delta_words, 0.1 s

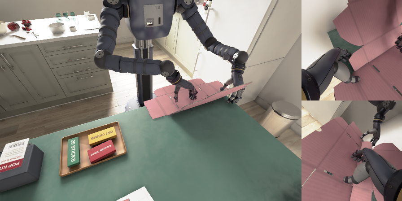R 177 530 563, 8 98 -19, 94 -1 34, 71, tips 15 5 124, 21 93 126, 4 89 125, -12 90 121, -28 92 108. L 413 535 586, -41 90 -13, -18 7 98, 69, tips 15 -5 125, 21 -89 126, 4 -89 125, -12 -89 122, -28 -92 108. Base. Camera 1419, 0 70 72, 100 0 0

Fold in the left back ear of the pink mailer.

R down 16 ccw 1 close 9t500503500i500498500m500499500r500500500l500501500 L right 0 open 1t500500500i500500500m500499500r500500500l500500500 B500500500
